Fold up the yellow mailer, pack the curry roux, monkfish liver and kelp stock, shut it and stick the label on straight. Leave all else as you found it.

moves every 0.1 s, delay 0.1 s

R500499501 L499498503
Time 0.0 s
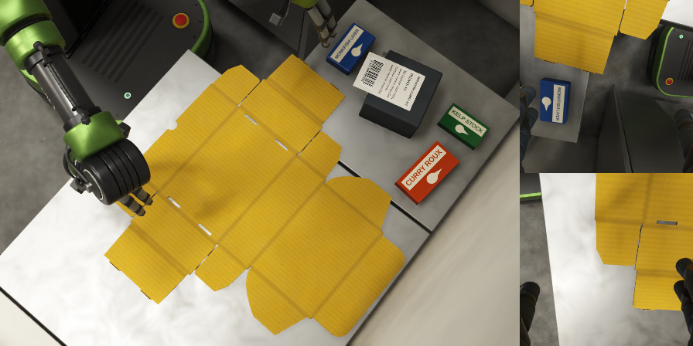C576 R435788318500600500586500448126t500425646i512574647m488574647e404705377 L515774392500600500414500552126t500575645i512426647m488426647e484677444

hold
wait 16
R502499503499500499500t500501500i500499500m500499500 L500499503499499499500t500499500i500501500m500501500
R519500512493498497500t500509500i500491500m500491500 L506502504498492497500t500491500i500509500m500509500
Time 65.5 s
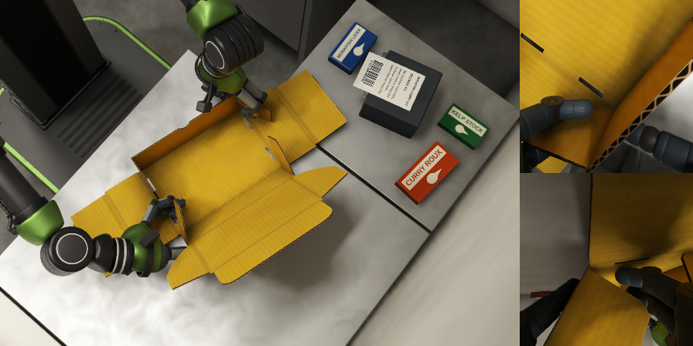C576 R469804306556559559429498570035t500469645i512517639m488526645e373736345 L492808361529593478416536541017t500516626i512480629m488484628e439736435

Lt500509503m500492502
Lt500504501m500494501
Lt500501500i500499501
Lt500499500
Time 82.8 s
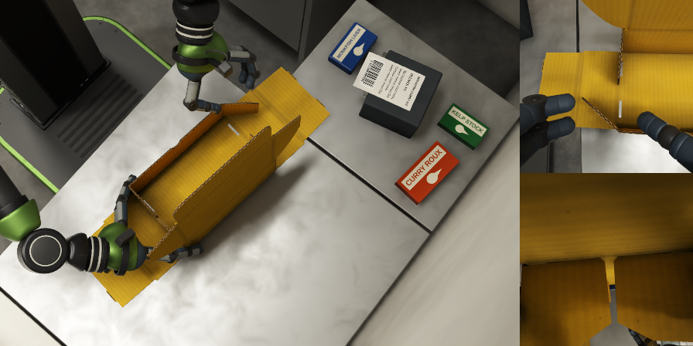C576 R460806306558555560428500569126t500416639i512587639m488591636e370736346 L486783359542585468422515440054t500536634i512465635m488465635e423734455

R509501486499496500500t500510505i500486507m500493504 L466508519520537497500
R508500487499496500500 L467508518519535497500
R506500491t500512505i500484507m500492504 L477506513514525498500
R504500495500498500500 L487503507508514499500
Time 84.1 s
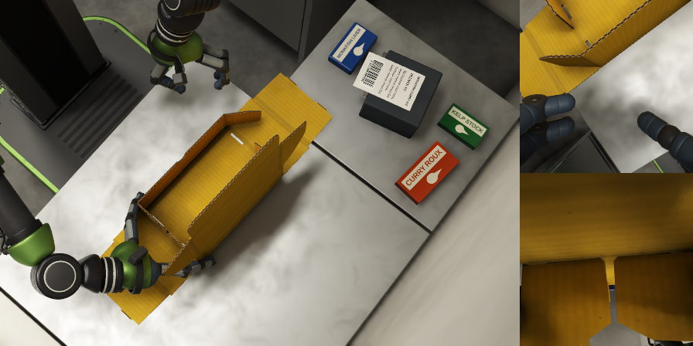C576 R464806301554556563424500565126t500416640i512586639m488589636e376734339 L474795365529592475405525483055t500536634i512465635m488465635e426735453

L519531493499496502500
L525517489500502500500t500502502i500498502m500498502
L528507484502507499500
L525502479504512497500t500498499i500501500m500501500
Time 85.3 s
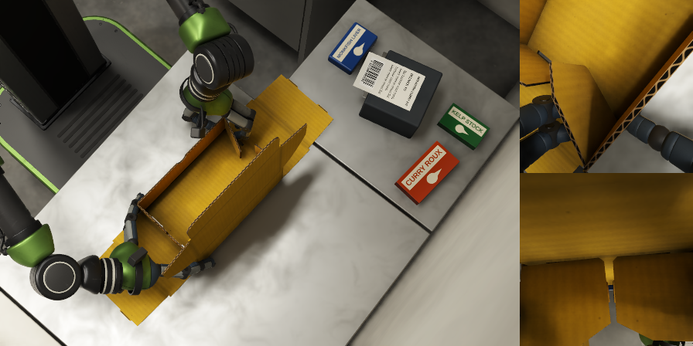C576 R463806300554556563424500565126t500416639i512586639m488588637e376735339 L484807347528593476410534526032t500523630i512471632m488478631e441736429

L483498491507522494500t500497498i500510497m500503499
L484498494505518495500t500494496i500513497m500504498
L488498498505515496500t500493496i500509497m500505498
L493499501503511497500t500496498i500505499m500503499
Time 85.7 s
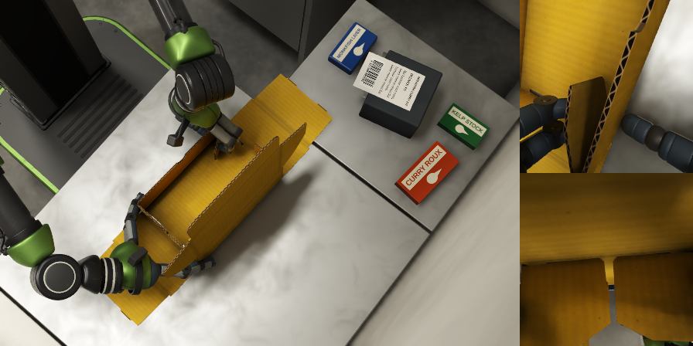C576 R463806300554556563424500565126t500416639i512586639m488588637e376734339 L480807344528593476421537549022t500518627i512478630m488481629e441735426

L497499502t500496498i500504498m500503498
Lt500496498i500504498m500504498
Lt500496498
Lt500494498i500507498m500506498
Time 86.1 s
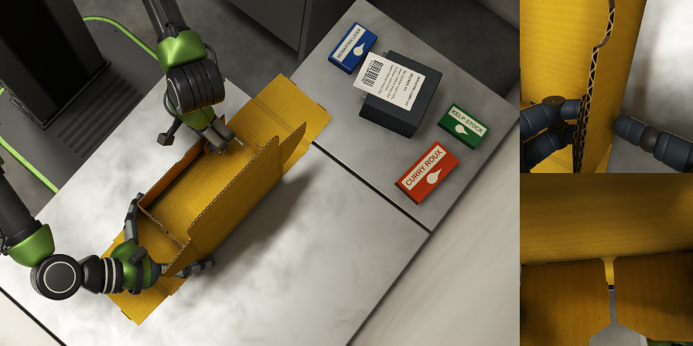C576 R463806300553556564424500564126t500416639i512586639m488588637e376734339 L478806344528593475426537556012t500513624i512483628m488485628e441735426

Lt500495499i500506499m500506499
Lt500495499i500506499
Lt500499502i500503501m500503501
hold
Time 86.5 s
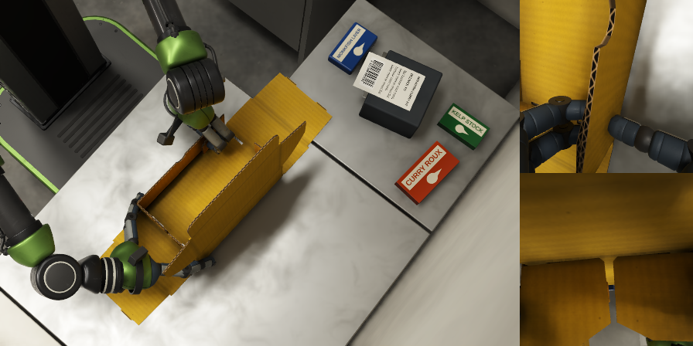C576 R463806301553556564423500564126t500416639i512586639m488588637e376734339 L478806344528593476426537556006t500510624i512486628m488488628e441735426

Lt500500502i500502500m500502500
Lt500500502i500501500m500502500
Lt500501502m500501500
Lt500502502i500500501m500500501
Li500499501
L500500501
L501495501t500499500i500500499
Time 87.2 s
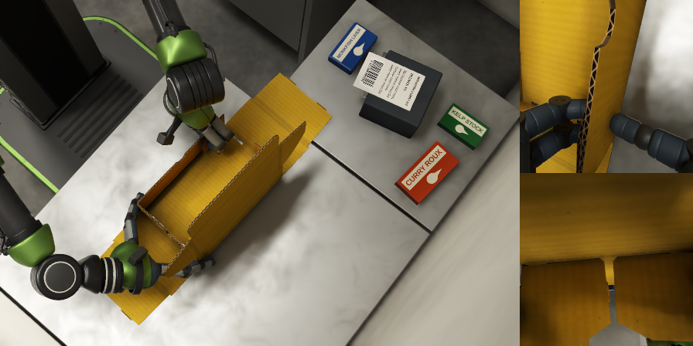C576 R463806301553556564423500564126t500416639i512586639m488588637e376734339 L478806344528593476426537556009t500512627i512485630m488487630e441735426

L503488502t500499499i500500499m500500499
L504483502t500501499i500498499m500498499
L505478502t500503499i500497500m500496499
L507471504t500504500i500496500m500495500
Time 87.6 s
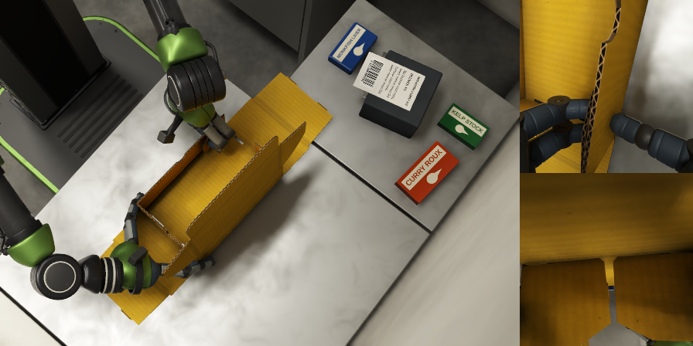C576 R463806300554556563424500565126t500416639i512586639m488588637e376735339 L479803345528593475426537556010t500512627i512484629m488486630e441736427

L511463507499499500500t500514501i500487500m500488500
L518463512495492502500t500517502i500482502m500486501
L526468516491483506500i500487501m500488501
L536480520491472514500t500508501i500496500
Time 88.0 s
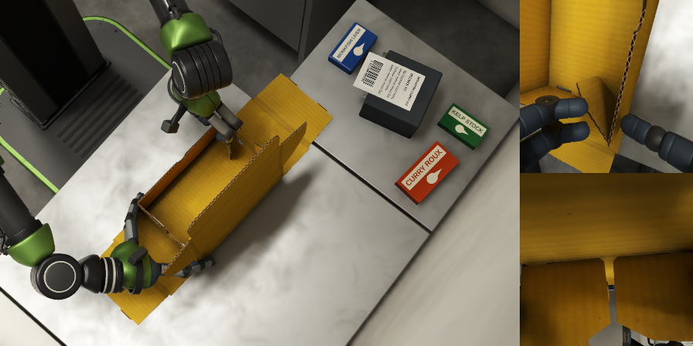C576 R463806301554556563424500565126t500416639i512586639m488588637e376735339 L483792347528592474423538552037t500527628i512470631m488474630e441736429

Ri500480508m500492504 L544489524493465521500
L549496526492460525500i500502500
L550500527490457526500m500499500
L550501527489455525500
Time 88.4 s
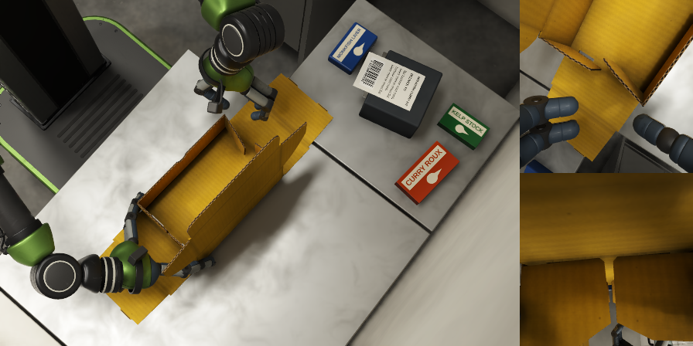C576 R463806301554556563424500565126t500416639i512586639m488588637e375735339 L497788355517595474403521514045t500532629i512469630m488470631e446735429

L548503527489455524500
L544509525492457524500
L539517521495460524500
L530528516502466524500
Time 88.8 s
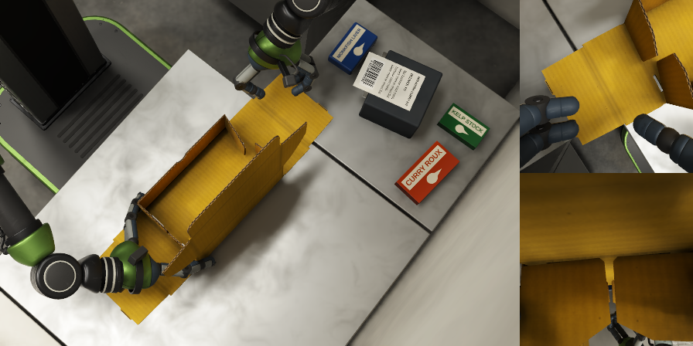C576 R463806301554556563424500565126t500416639i512586639m488588637e375735339 L512790363504595468407492464045t500532629i512469631m488469631e452735430

L523536510507473524500
L516543506511478523500
L512543504512482522500
L506531502509488515500
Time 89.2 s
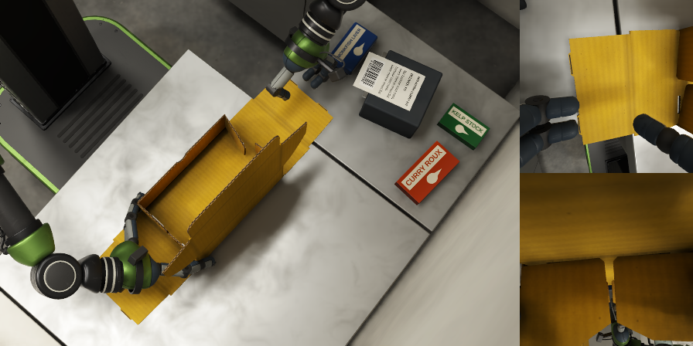C576 R464806301554556563424500565126t500416639i512586639m488588637e375735339 L520802367487595473429472436045t500532629i512469631m488469630e465731426

L502516502
hold
hold
L499499501500500500500
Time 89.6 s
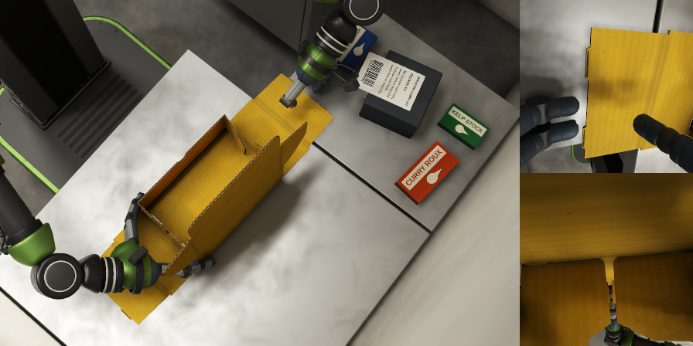C576 R464806301554556563424500565126t500416639i512586639m488588637e375735339 L521808367479595477437469429045t500532629i512469631m488469631e469729424

hold
hold
L499502499
L499504498
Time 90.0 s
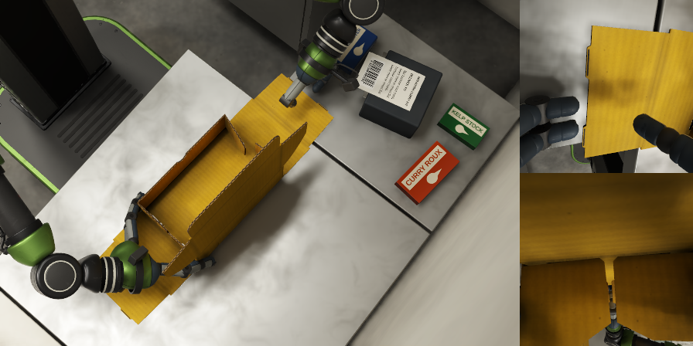C576 R464806301554556563424500565126t500416639i512586639m488588637e375735339 L521808367479595477437469429045t500532629i512469631m488469631e469729424

L499506497
Ri500479508m500493504 L499505497
L497504497
L496501496
